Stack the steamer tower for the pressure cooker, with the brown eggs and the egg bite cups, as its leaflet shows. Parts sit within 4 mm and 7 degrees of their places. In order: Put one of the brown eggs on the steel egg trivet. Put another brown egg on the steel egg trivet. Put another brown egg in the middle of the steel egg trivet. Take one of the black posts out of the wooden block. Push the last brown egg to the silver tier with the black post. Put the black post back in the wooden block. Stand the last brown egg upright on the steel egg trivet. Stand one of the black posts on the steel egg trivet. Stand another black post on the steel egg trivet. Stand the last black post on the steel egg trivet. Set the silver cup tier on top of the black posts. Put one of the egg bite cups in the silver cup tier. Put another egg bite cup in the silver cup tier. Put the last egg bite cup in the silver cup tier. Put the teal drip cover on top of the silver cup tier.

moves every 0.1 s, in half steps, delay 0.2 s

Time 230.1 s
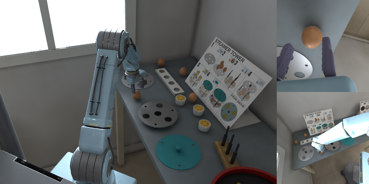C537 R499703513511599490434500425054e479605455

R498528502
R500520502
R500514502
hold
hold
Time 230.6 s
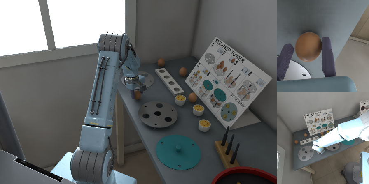C537 R499711514511599490434500425054e479608458

R500500500500500500484
R500500500
hold
hold
R500500500500500500496
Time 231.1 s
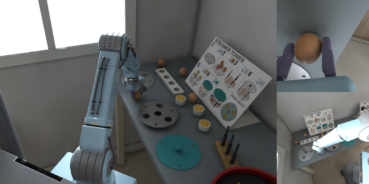C537 R499712514511599490434500425040e479608458

hold
hold
R500488500
R502476498500498500500
R517466489500490498500
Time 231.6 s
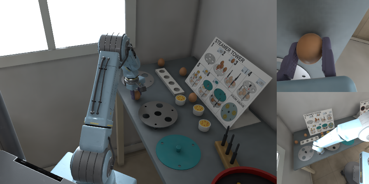C537 R499712514511599490434500425040e479608458

R533464479500482500500
R548472470500474500500
R555486465500468500500
R555494465500466500500
R555494465500466500500
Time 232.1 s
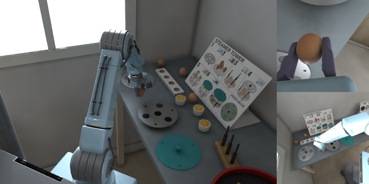C537 R507704509513599492447500415040e485602451

R555496467500468500500e528486476
R556498468500466500500
R555500465500468500500
R553500465500472500500
R541500474500480500500
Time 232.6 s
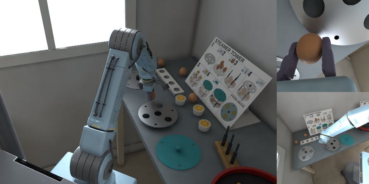C537 R522703499515599496477500403040e494598443

R529500482500486500500
R514500491
hold
hold
R502508500500500502500
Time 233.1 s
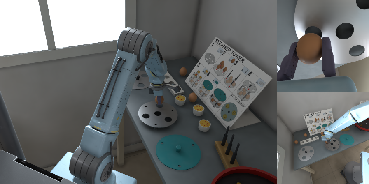C537 R530703494515599499491500400040e498597440

R506516499497500503500
R504520501
R500520500
R500516500
R500510500
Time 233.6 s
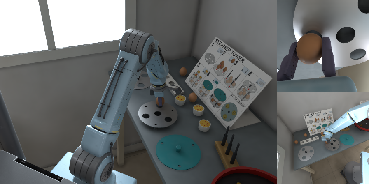C537 R531706494513599497491498400040e500600442

R500504500
hold
hold
R500500500500500500511
hold
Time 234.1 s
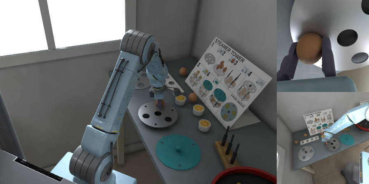C537 R531708494513599497491498400040e501600443

hold
hold
hold
hold
R500500498
R501498496
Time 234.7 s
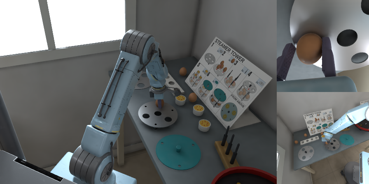C537 R531708494513599497491498400051e501600442

R499486496
R500468500
R503442505500498498500
R510426512499494494503
R525442543499486485500
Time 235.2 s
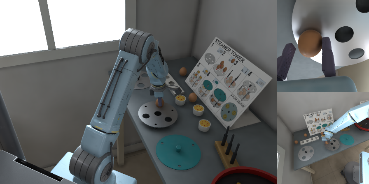C537 R531703493514599497491498400051e500598441

R542470577500480480500
R550494589499476475500
R551502583502474474500
R547506582504472472500
R546508578506474473500
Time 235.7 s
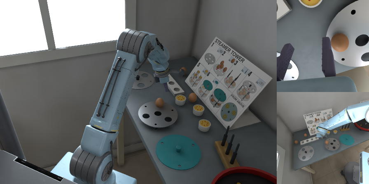C537 R542693512532595502510499401054e497603447

R542508577506474473500
R545508576508474473500
R542510577510474476500
R542510577510474476500
R542510579512472474500
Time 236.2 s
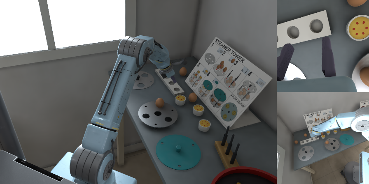C537 R554695533552583518534499406054e497615458

R543508581514472474500
R543508581515474477500
R545510584515474477500
R547510591515472479500
R547508591517474481500
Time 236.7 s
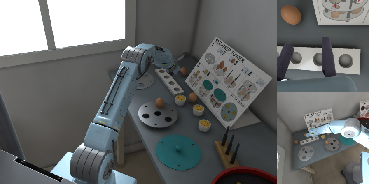C537 R565697553562569539553500416054e499627465

R537504572514480485500
R527502553511486488500
R516500528
R506502510
hold
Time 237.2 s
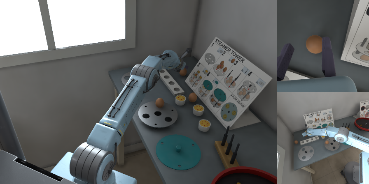C537 R575698572562554557568500426054e508652472

hold
R502514502
R503528507
R505542507
R507546506
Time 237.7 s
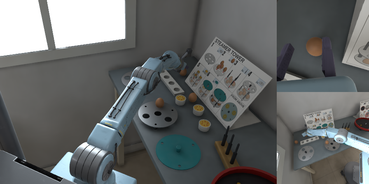C537 R575699573562554557568500427054e508653472

R507538506
R505530505
R501520504
R502512502
R500506502
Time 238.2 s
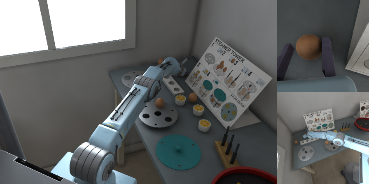C537 R576709574562554557568500427054e510665473

R500502500
hold
R500500500500500500484
hold
hold
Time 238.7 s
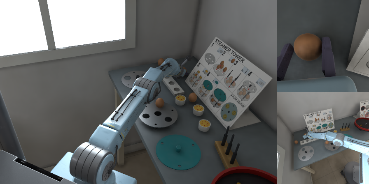C537 R576711575562554557568500427053e510668473

hold
hold
hold
R500500500500500500494
hold
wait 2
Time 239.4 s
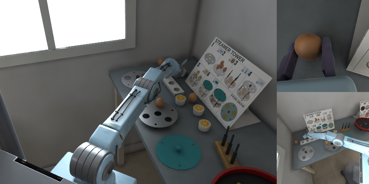C537 R576711575562554557568500427042e510668473

hold
R500486500
R500468498
R498440491500504500500
R492424480500510500500
R487428466500512500500
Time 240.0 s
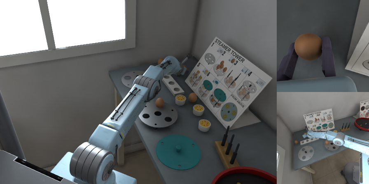C537 R576704574562554556567500426042e509661473

R484444453500514500500
R483456447500514500500
R478462434500516500500
R473468418498518500500
R470476407498520500500
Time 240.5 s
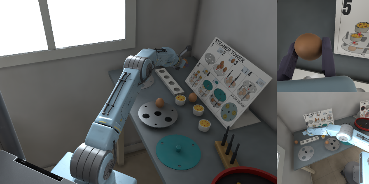C537 R572689561569554548557500418042e498634469

R467484400500522500500
R467492398500524500500
R466496396500526500500e415460487
R466502394498526500500e417470488
R462506393498526500500
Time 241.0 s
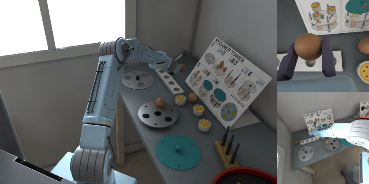C537 R563684533578554533539501408042e475616464

R463512398500524500500
R465516398500524500500
R463520398498524500500
R463522398498524500500
R465528400498522500500
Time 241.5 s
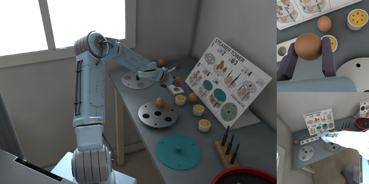C537 R553687504583554515517501401042e455611461

R467534402498522500500
R466540404498520500500
R467544409498518500500
R472544424498516500500e439560523
R482538445500510500500e450564524
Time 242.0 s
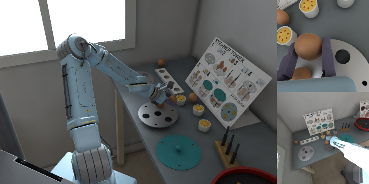C537 R545695479584554499499500400042e443614461

R489526469500506500500e470544516
Re488516506
R500502498
hold
hold
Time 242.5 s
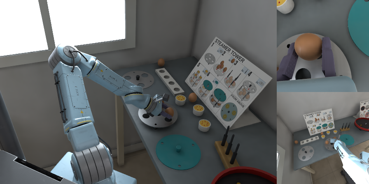C537 R541702469584554493491500400042e432627465

R498508500
R498518500
R498522500
R498520500
R500514500
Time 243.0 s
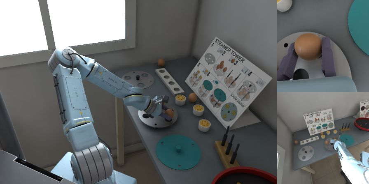C537 R541704468584554493491500400042e430631466

R500510500
R500506500
hold
hold
R500500500500500500510
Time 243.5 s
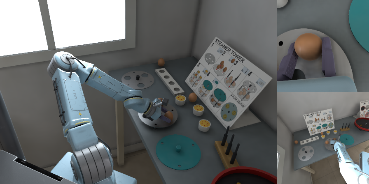C537 R541707469584554493492500400042e428638469

hold
hold
hold
hold
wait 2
R500500500500500500503
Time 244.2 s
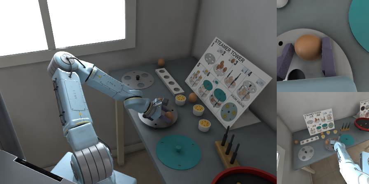C537 R541707468584554493491500400052e428637469

R500498500500500500486
hold
hold
hold
hold
hold
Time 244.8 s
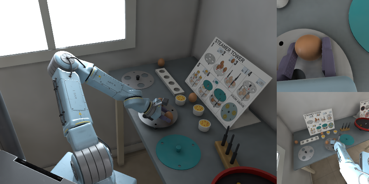C537 R541707469584554493492500400042e428637469

R500500498500500500494
hold
hold
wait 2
R500496498508502500500
R500488498515502499500e467550503
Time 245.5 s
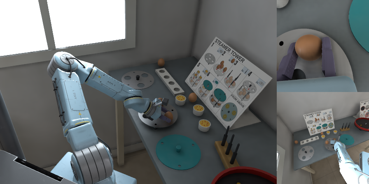C537 R541707469584554493492500400042e427638469

R500484500515500499500e467552503
R502486500515500499500e475538503
R502492500511500498500
hold
hold
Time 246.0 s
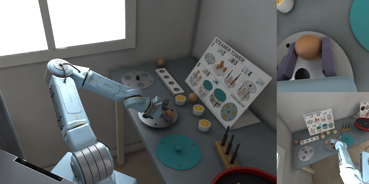C537 R541704468584554499491513401042e421648469

hold
R498506500500500502500
R498514500501500504500
R500516500
R502512500
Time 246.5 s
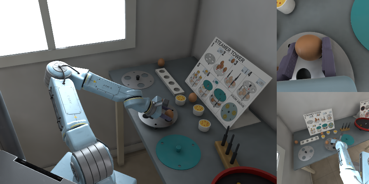C537 R541705468584555500491513401042e421649470

R500506500
hold
hold
hold
R500500500500500500510
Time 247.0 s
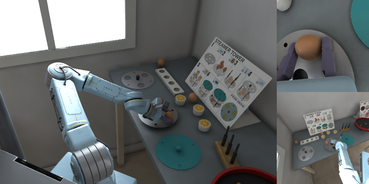C537 R541707468583555500491514401042e421651470

R500500500500500500509
hold
hold
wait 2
R500500498
R501498496
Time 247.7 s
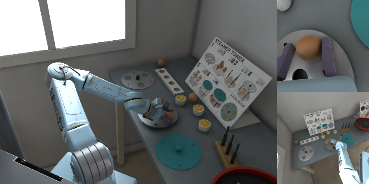C537 R541707468583555500491513401051e421651470

R501486496
R500472498
R502458502
R503450505499500504500e519414478
R506450508499502506503e526412475
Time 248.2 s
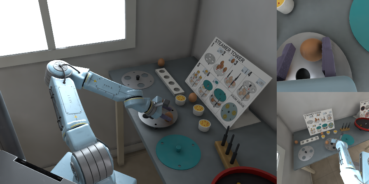C537 R541701468583555500491513401051e422643468

R513468515501502506500e525448487
R518488522500504510500e521496507
R521498525499504512500e516526520
R521500523499506512500e518528522
R519500523499506512500e525518518
